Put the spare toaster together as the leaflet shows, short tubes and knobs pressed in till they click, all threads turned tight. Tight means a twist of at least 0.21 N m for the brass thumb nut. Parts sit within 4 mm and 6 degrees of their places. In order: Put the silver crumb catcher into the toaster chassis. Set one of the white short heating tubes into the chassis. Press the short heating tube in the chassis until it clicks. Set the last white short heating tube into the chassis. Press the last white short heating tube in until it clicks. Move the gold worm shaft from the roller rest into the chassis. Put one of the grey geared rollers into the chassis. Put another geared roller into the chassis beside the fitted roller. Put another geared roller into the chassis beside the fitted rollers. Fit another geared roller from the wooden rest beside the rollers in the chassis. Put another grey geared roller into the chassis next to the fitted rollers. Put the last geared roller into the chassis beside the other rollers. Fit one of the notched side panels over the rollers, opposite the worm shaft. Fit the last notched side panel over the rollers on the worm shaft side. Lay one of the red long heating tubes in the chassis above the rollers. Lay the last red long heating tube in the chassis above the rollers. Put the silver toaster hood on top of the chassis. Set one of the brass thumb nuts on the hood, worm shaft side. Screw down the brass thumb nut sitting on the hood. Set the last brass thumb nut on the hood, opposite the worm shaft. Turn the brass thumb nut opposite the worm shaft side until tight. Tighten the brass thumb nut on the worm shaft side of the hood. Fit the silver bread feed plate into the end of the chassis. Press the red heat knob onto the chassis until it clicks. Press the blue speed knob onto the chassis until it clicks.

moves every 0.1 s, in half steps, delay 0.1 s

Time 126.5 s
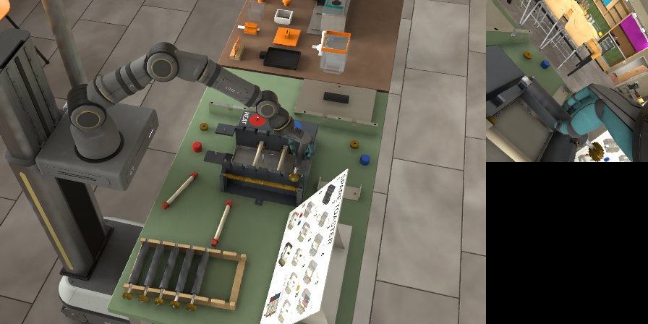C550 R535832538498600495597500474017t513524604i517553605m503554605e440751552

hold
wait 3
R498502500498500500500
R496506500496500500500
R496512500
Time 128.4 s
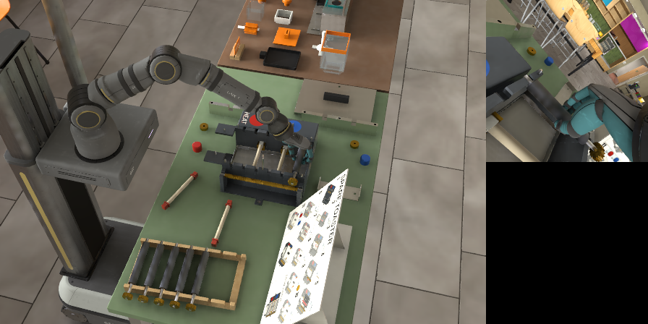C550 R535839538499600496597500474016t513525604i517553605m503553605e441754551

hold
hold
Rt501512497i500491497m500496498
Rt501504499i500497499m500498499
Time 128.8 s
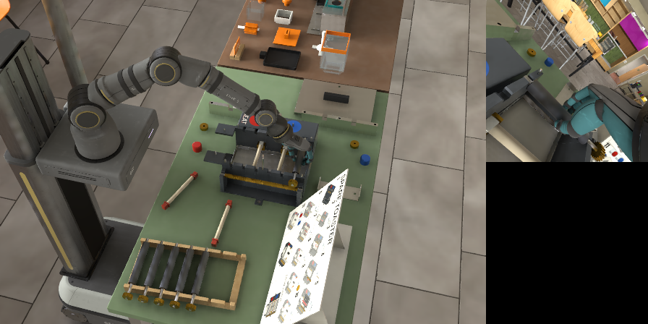C550 R535840538500600498597500474016t513525604i517553605m503553605e441754551

Rt500499500i500501500m500501500
Rt500499500i500501500m500501500
Rt500498500i500502500m500502500
Rt500498500i500502500m500502500
Rt500496500i500504500m500504500
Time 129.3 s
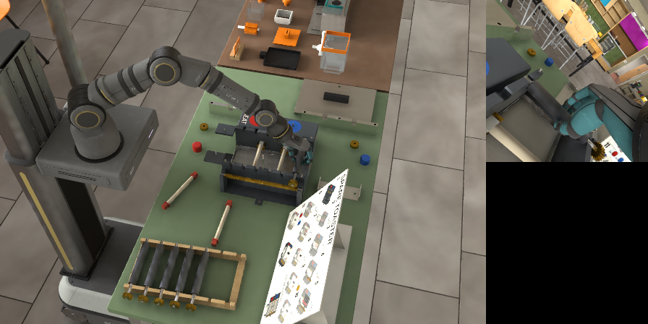C550 R535840538500600498597500474021t513522604i517556606m503556605e441754551

hold
Rt500498500i500503500m500503500
hold
R500496498
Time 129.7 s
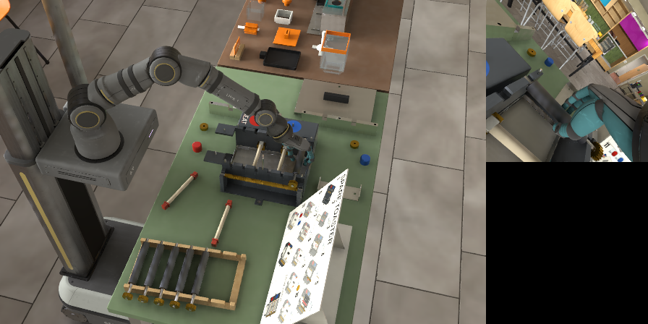C550 R535840538500600498597500474027t513519604i517559606m503560605e441754551

R498480496t500499500
R494458490t500498500i500502500m500502500
R477448470502500502500
R457450445502500504500
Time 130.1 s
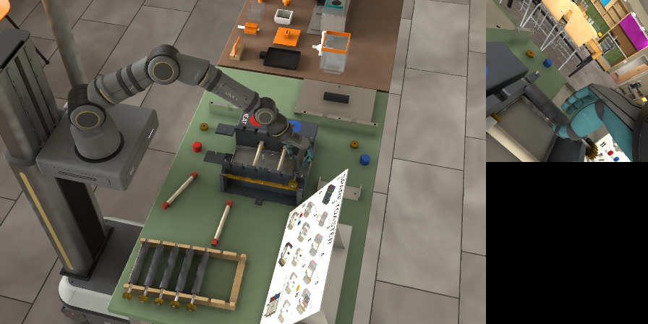C550 R534835537500600498597500474030t512518604i517561606m503561605e440750550

R430466413502498506500
R410482386504498508500
R394492370504496508500
R388496364504496510500
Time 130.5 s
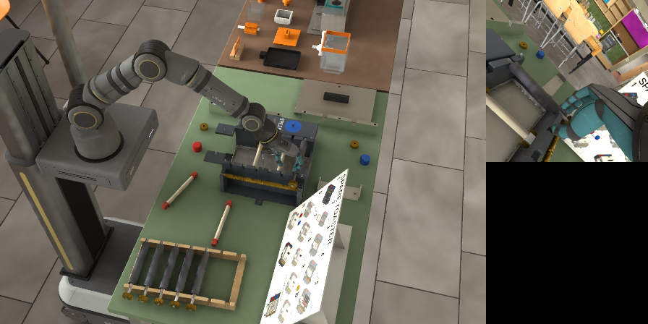C550 R523831523497600499597503475031t512518604i517562606m503562605e435742542

R386498362504496510500
R386498362504496510500
R387500360502498510500
R387498358502498510500
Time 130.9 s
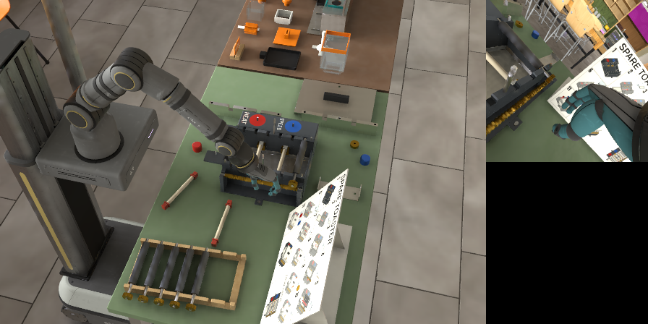C550 R502831498491600501597509477031t512518604i517562606m503562605e422733521

R387500358504498510500
R385500358504496510500e431498423
R385498358504496508500
R387500358504498508500
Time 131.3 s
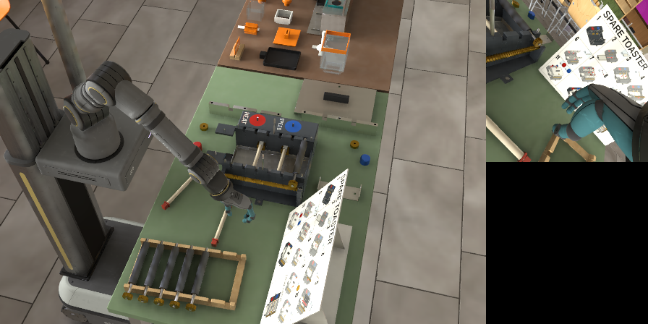C550 R486831478486599503597514479031t512518604i517562606m503562605e414732510

R388508362502498510500
R392524368502498510500
R412550390502498508500
R433576419502498506500
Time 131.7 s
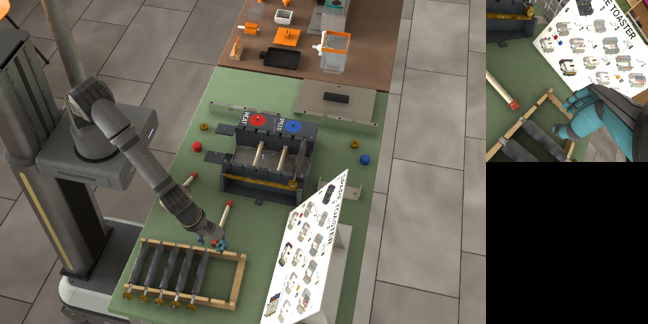C550 R466834454481598504596520481031t512518604i517562606m503562605e403736497

R461586451
R480578476
R492552492
R498528498
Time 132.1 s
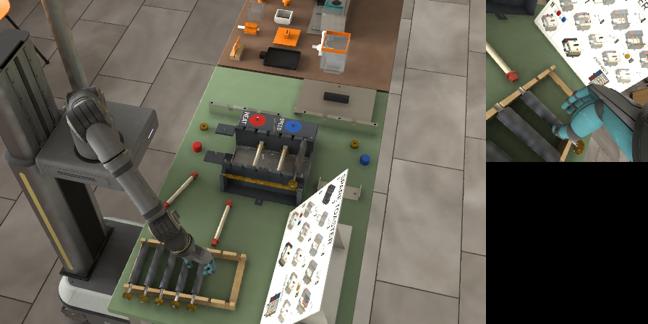C550 R461846448479598505596521481031t512518604i517562606m503562605e402743491

hold
hold
hold
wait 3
R502500502
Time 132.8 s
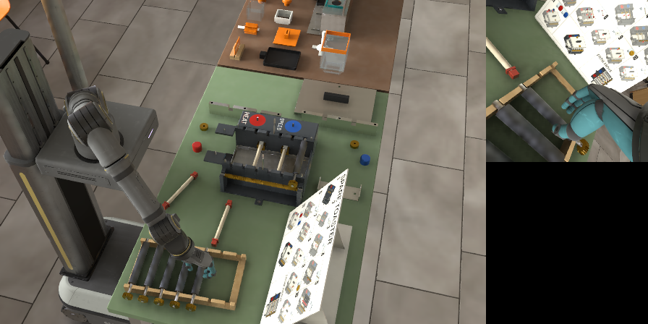C550 R461848447479598504596521481031t512518604i517562606m503562605e403745489

hold
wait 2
R502516502
R500532502500498500500
R500546502
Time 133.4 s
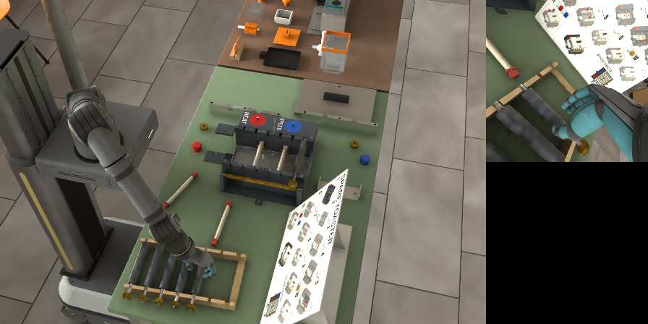C550 R461849448479598504596521481031t512518604i517562606m503562605e403746489

R500546502
R500532502
hold
R500506500
